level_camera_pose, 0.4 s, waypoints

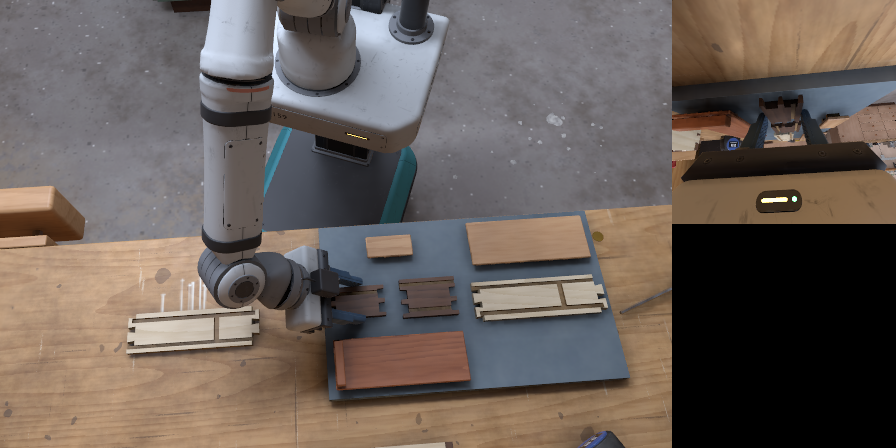R 25 831 244, 70 71 5, -7 0 100, 47. Camera 869, 0 91 41, 100 0 0
R506708311570571505493500600047

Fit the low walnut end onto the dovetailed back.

R505704311567574506492500600038
